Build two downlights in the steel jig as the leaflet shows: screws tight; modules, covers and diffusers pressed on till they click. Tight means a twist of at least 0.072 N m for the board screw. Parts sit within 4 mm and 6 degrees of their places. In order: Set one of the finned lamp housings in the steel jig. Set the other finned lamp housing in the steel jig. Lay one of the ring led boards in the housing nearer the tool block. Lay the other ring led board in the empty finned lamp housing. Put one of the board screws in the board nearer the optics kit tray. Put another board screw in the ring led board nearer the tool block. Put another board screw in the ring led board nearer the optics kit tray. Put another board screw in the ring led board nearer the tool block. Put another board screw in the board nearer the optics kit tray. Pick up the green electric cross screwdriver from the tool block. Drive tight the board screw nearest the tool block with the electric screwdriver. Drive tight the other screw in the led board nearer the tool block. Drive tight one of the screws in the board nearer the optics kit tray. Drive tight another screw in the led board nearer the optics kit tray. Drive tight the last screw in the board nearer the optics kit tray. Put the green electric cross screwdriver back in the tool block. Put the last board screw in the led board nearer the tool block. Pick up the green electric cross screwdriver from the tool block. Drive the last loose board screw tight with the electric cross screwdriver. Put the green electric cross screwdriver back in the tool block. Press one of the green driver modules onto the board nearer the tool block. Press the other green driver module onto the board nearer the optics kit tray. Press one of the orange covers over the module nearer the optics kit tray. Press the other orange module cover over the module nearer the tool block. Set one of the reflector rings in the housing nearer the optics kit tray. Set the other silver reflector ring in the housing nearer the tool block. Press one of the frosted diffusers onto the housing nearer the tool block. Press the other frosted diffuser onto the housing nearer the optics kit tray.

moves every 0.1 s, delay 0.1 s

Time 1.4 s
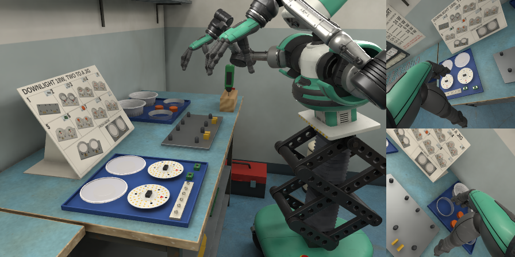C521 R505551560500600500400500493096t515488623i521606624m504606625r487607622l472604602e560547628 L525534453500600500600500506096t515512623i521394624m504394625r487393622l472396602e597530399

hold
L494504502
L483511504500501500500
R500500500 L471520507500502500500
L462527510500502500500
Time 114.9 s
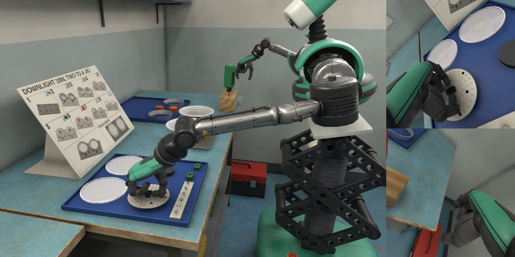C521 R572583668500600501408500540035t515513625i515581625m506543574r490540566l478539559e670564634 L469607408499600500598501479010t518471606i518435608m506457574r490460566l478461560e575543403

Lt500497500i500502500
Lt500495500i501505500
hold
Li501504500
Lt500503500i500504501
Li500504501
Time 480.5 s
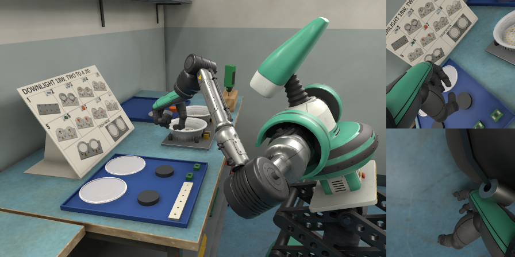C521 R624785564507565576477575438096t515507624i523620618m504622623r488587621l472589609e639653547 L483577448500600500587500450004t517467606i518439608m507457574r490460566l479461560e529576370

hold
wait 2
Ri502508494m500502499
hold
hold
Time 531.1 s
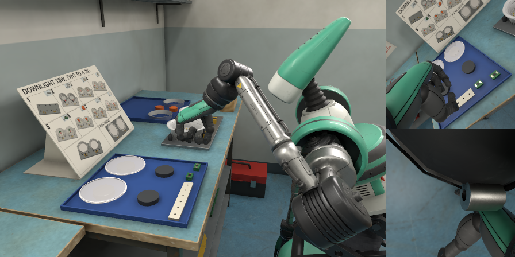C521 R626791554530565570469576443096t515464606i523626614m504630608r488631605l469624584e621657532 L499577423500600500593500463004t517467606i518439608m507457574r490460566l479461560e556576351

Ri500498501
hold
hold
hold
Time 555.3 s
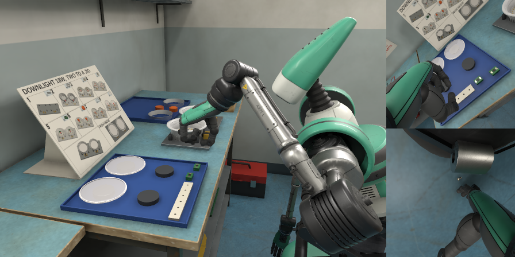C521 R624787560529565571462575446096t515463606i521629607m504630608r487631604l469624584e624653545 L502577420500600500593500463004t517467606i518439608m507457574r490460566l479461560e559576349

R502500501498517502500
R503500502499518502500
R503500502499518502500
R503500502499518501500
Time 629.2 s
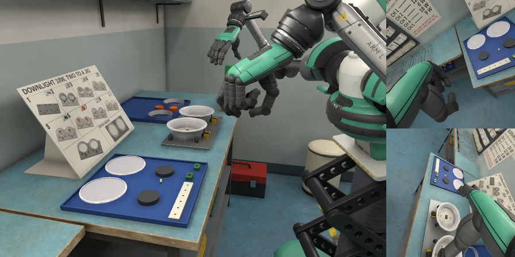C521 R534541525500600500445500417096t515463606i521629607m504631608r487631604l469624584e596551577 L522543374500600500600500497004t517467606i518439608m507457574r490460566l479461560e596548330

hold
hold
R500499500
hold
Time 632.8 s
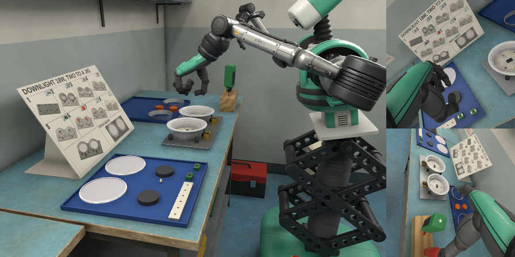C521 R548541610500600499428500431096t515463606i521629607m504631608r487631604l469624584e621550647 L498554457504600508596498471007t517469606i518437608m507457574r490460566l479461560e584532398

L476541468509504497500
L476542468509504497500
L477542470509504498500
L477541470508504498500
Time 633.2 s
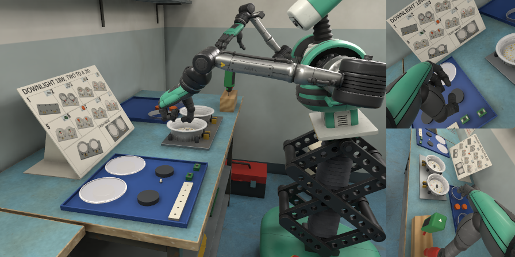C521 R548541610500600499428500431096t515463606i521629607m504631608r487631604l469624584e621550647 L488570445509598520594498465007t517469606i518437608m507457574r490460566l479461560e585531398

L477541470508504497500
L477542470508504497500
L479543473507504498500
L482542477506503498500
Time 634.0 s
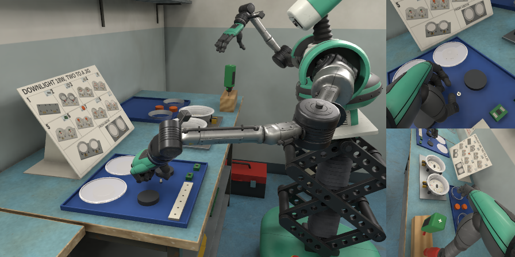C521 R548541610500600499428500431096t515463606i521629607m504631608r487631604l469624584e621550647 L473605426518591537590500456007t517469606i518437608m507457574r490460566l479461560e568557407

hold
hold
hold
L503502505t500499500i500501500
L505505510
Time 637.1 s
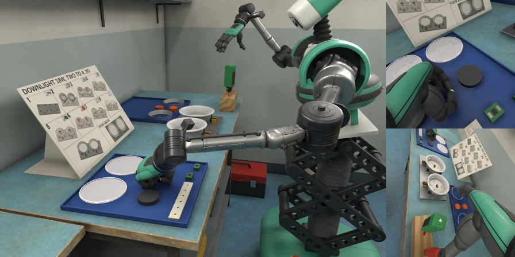C521 R548541610500600499428500431096t515463606i521629607m504631608r487631604l469624584e621550647 L475610430518591537590500456000t517465606i519446608m507457571r490460563l479461557e570559406

Lr500499499
L500499500
hold
L500498500
L500497500
hold
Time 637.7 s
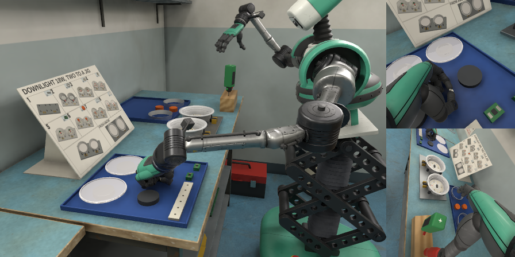C521 R548541610500600499428500431096t515463606i521629607m504631608r487631604l469624584e621550647 L475610430518591537590500456000t517465606i519446608m507457569r490459561l478460555e570559406

hold
hold
L500495500498500501500
L500491500496500502500
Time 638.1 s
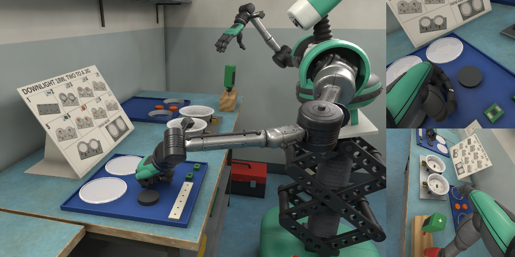C521 R548541610500600499428500431096t515463606i521629607m504631608r487631604l469624584e621550647 L475609430518591536590500456000t517465606i519446608m507457569r490459561l478460555e570558406

L500492500492500504500
L500496501489500505500
L499498500485499506500
L499498500483498507500
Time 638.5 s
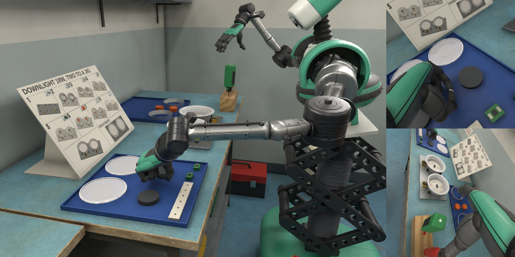C521 R548541610500600499428500431096t515463606i521629607m504631608r487631604l469624584e621550647 L475607429513595527590500456000t517465606i519446608m507457569r490459561l478460555e573555404

L499498501483499508500
L499498501483499508500
L499499501483499508500
L499498501482499508500
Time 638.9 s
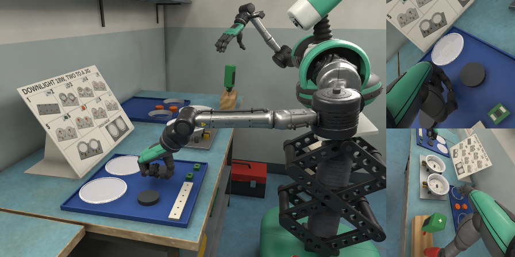C521 R548541610500600499428500431096t515463606i521629607m504631608r487631604l469624584e621550647 L474607429503600503591499459000t517465606i519446608m507457569r490459561l478460555e576549401

L499499501482499507500
L498498501483499507500
L498499501483499508500
L499500500483499508500
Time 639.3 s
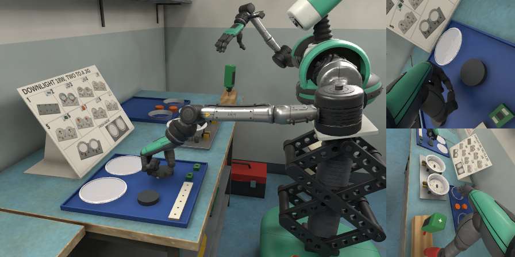C521 R548541610500600500428500431096t515463606i521629607m504631608r487631604l469624584e621550647 L473606428492597477592498461000t517465606i519446608m507457569r490459561l478460555e577547400

L499500500482499508500
L498499501482499508500
L498499501483498507500
L499500500483498507500
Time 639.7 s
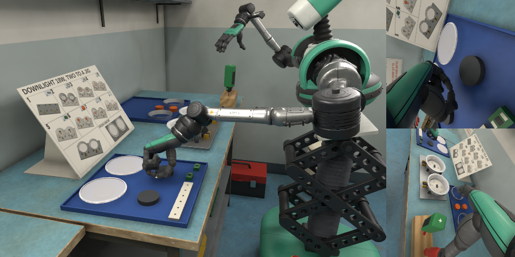C521 R548541610500600500428500431096t515463606i521629607m504631608r487631604l469624584e621550647 L472605427481585451593499463000t517465606i519446608m507457569r490459561l478460555e577549401

L499500500484499507500
L499500500486499506500
L499500500488499505500
L499501500490500504500
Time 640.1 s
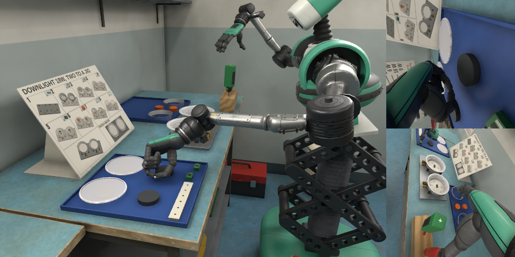C521 R548541610500600499428500431096t515463606i521629607m504631608r487631604l469624584e621550647 L471605427476571434594500465000t517465606i519446608m507457569r490459561l478460555e575553402

L499503500491500504500
L499506500493500503500
L500508500e498504502
L500508499e498501501
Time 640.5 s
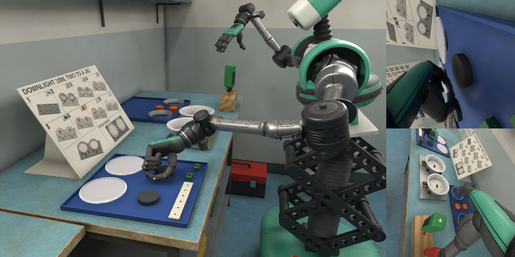C521 R548541610500600499428500431096t515463606i521629607m504631608r487631604l469624584e621550647 L470606426473562426594500465000t517465606i519446608m507457569r490459561l478460555e574557404

L500505499e499501501
Le499501501
hold
hold
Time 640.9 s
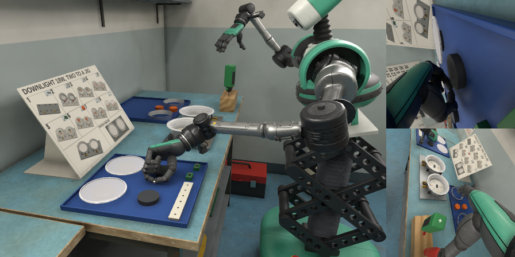C521 R548541610500600499428500431096t515463606i521629607m504631608r487631604l469624584e621550647 L470608426472562426594500465000t517465606i519446608m507457569r490459561l478460555e573558404

L500500500
L500501500
hold
L501501500
hold
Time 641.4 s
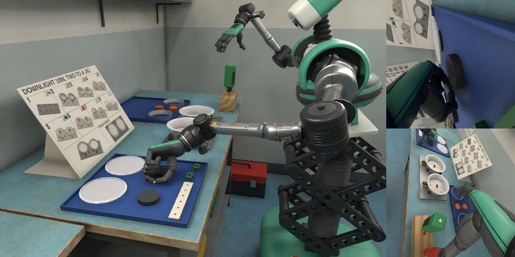C521 R548541610500600499428500431096t515463606i521629607m504631608r487631604l469624584e621550647 L470609426472562426594500465000t517465606i519446608m507457569r490459561l478460555e573558404

hold
hold
Lt500499500i500502499
Lt501500500i500501500
Lt500501500i500499500
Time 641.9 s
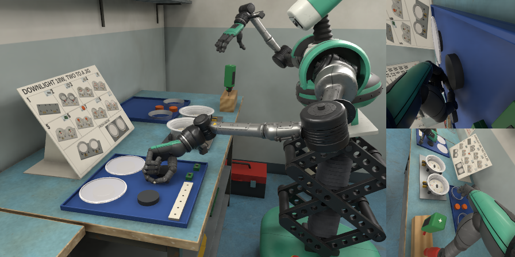C521 R548541610500600499428500431096t515463606i521629607m504631608r487631604l469624584e621550647 L471609426472562426594500465000t517465606i519446608m507457569r490459561l478460555e573558404

Lt500502500i500498500
L500500500t500503500i500497500
Lt500505500i499492500m500500502r500500502l500500501
Lt500503500r500501503l500501502
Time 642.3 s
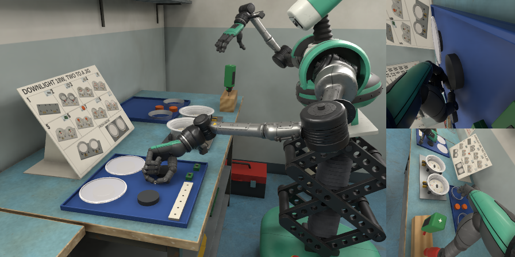C521 R548541610500600499428500431096t515463606i521629607m504631608r487631604l469624584e621550647 L471609426472562426594500465000t517466606i519445608m507457569r490459561l478460555e573558404

Lt500501500m500500504l500501503
Lm499500504r500501503
hold
Ll501500501
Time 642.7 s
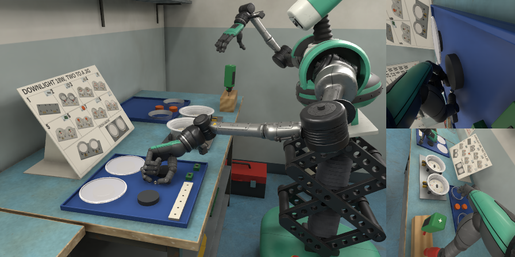C521 R548541610500600499428500431096t515463606i521629607m504631608r487631604l469624584e621550647 L471609426472562426594500465007t517469606i518438608m507457572r490460564l478461558e573558404

hold
L500499500
hold
L500498500
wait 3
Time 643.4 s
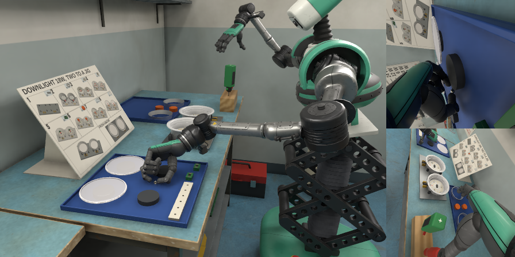C521 R548541610500600499428500431096t515463606i521629607m504631608r487631604l469624584e621550647 L470609426472562426594500465007t517469606i518437608m506457574r490460566l479461559e573558404

L500492500
L500486500502499499500
L500488499507499497500
L500494498512500495500
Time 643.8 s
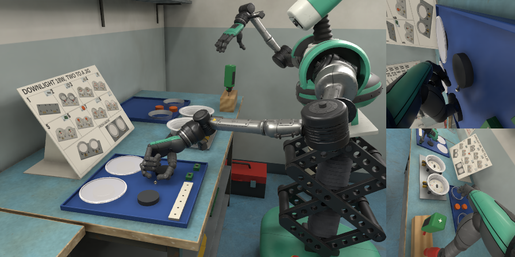C521 R548541610500600499428500431096t515463606i521629607m504631608r487631604l469624584e621550647 L470606426473563427594500466007t517469606i518437608m506457574r490460566l479461559e573557404

L499497497516500494500
L499498498518500494500
L499498498518500494500
L500499497518500494500
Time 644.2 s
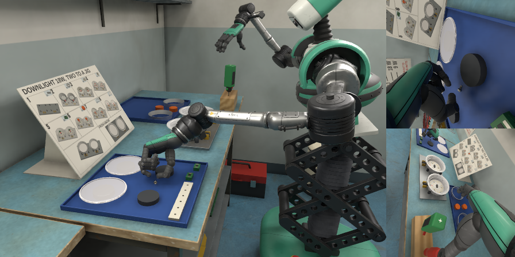C521 R548541610500600499428500431096t515463606i521629607m504631608r487631604l469624584e621550647 L470605426479578442594500466007t517469606i518437608m506457574r490460566l479461559e575552402

L499499497518500493500
L499498497518500493500
L499499498518500494500
L499499498518500494500
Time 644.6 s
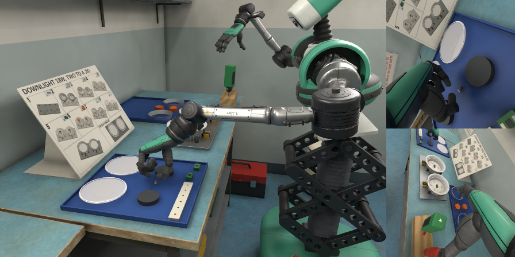C521 R548541610500600499428500431096t515463606i521629607m504631608r487631604l469624584e621550647 L470605426487592464594500466007t517469606i518437608m506457574r490460566l479461559e576549401

L499499497518500493500
L499499497518500493500
L499500497518500494500
L499501497518500494500
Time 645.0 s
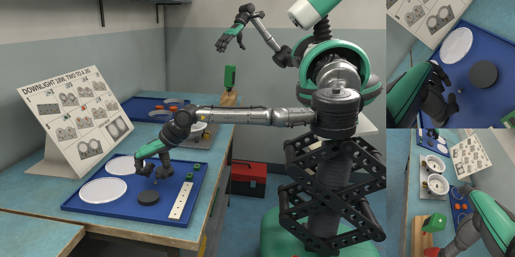C521 R548541610500600499428500431096t515463606i521629607m504631608r487631604l469624584e621550647 L470605426497600492594500465007t517469606i518437608m506457574r490460566l479461559e576549401

L499501497517500493500
L499500498516500494500
L500500498513500495500
L500500499510500496500
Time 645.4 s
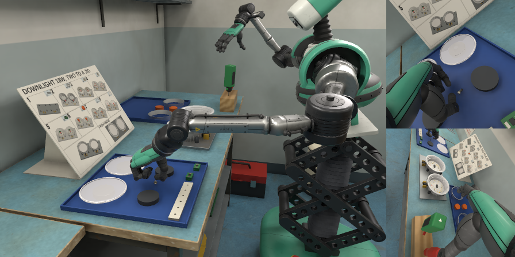C521 R548541610500600499428500431096t515463606i521629607m504631608r487631604l469624584e621550647 L470605425506599516594500465007t517469606i518437608m506457574r490460566l479461559e573553403

L500500500506500498500
hold
hold
hold
L501501501500495500500t500499500i500501499
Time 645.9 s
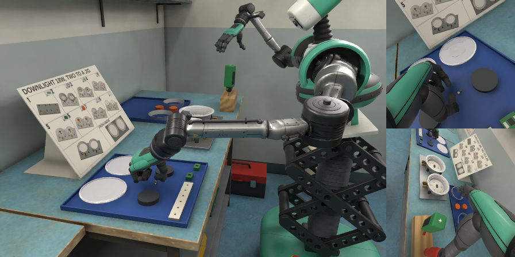C521 R548541610500600499428500431096t515463606i521629607m504631608r487631604l469624584e621550647 L470605426508597523594500465007t517469606i518437608m506457574r490460566l479461559e572555404

L502502502500490500500
L502503502500487500500
L502503502500486500500i500501500
L503503503500487500500
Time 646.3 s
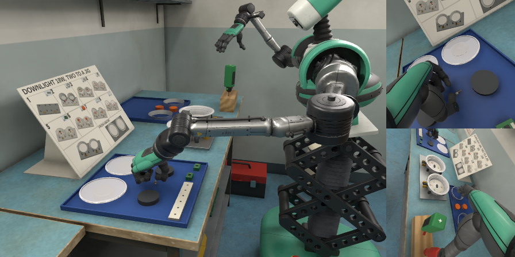C521 R548541610500600499428500431096t515463606i521629607m504631608r487631604l469624584e621550647 L470606426505597524597500477006t518468606i518438608m506457574r490460566l479461559e574552402

L503502503500488500500
L502503502500490500500
L501504502500493500500
L501506501500496500500
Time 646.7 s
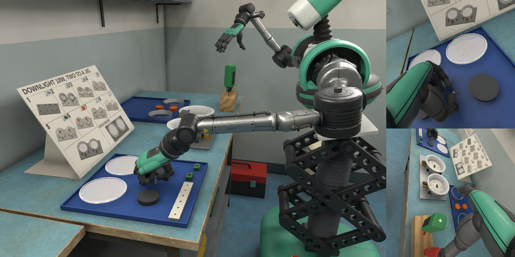C521 R548541610500600499428500431096t515463606i521629607m504631608r487631604l469624584e621550647 L471608427501597524600500494005t518468606i518438608m506457574r490460566l479461559e577548400

L501508500499498500500
hold
L500502500
hold
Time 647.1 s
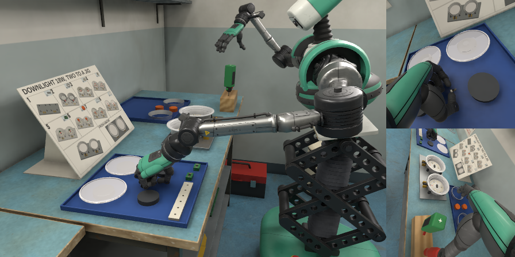C521 R548541610500600499428500431096t515463606i521629607m504631608r487631604l469624584e621550647 L471610427500597524600500498005t518468606i518438608m506457574r490460566l479461559e577548400

hold
hold
L500500500
L500501500
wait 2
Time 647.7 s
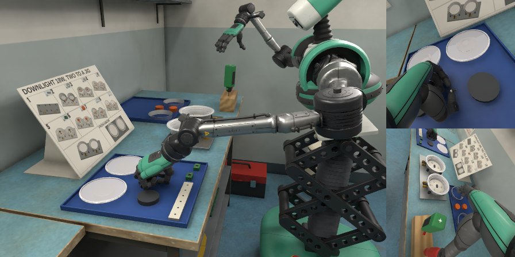C521 R548541610500600499428500431096t515463606i521629607m504631608r487631604l469624584e621550647 L471610428500597524600500498005t518468606i518438608m506457574r490460566l479461559e577548400

hold
L500500500
L500501500
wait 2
Lt500498500i500503500
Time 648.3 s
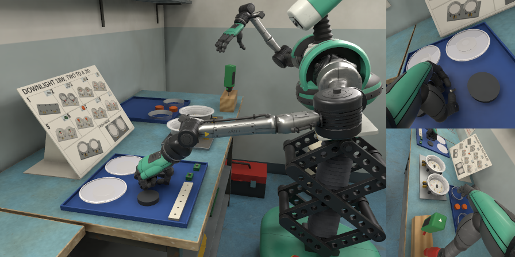C521 R548541610500600499428500431096t515463606i521629607m504631608r487631604l469624584e621550647 L471611428500597524600500498005t518468606i518438608m506457574r490460566l479461559e577549400

Lt500496500i501505500
Lt500496500
Lt500497500i501505500
Lt500498500i500505500
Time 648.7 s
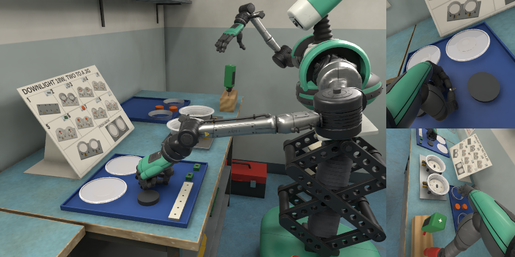C521 R548541610500600499428500431096t515463606i521629607m504631608r487631604l469624584e621550647 L471611428500597524600500498000t518464606i519442608m506457574r490460566l479461559e577549400

Lt500502500i499500500
Lt500501499i500501499
Lt501498498i501502498m500500497r500500497l500500498
Lt500498498
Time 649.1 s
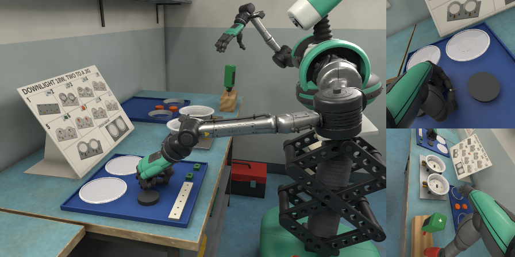C521 R548541610500600499428500431096t515463606i521629607m504631608r487631604l469624584e621550647 L471611428500597524600500498000t518465606i519444608m506457574r490460565l479461559e577549400

Lt500497499i500504499l501500497
Lm500500497r500500497l501500497
Lt500499500i500502499m501500497
Li500501499l500499498
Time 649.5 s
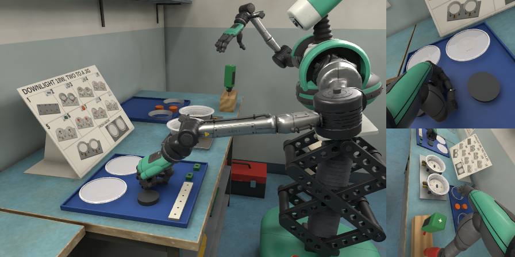C521 R548541610500600499428500431096t515463606i521629607m504631608r487631604l469624584e621550647 L471611428500597524600500498000t518464606i519446607m506457570r491460562l479461555e577549400

Lm500499498r499499499
L500498500t500498499i500501500m500499499
hold
L500496500t500498500r500499500l500500501
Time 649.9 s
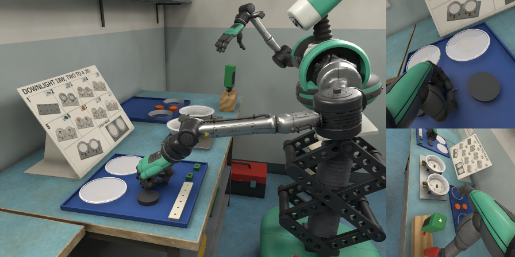C521 R548541610500600499428500431096t515463606i521629607m504631608r487631604l469624584e621550647 L471611428500597524600500498000t518464605i519446607m507456567r490460560l479460554e577549400

L500496500m500500501
L500496500
L500496500i500502499
hold
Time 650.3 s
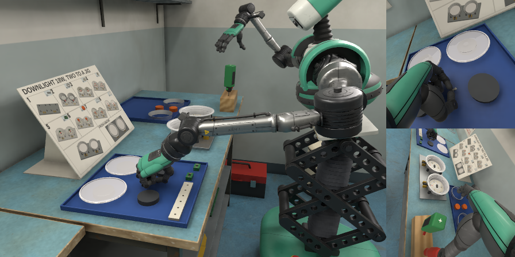C521 R548541610500600499428500431096t515463606i521629607m504631608r487631604l469624584e621550647 L471609428500597524600500498000t517464606i519445608m507456568r490459560l479460555e577548400

hold
hold
L500491500
L501482500
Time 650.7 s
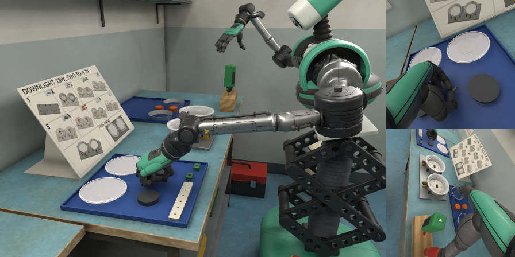C521 R548541610500600499428500431096t515463606i521629607m504631608r487631604l469624584e621550647 L471609428501597524600500498000t517464606i519445608m507456568r490459560l479460555e577548400

L502476499498503502500
L505478499495507504500
L507486498492510506500
L509495498490512507500
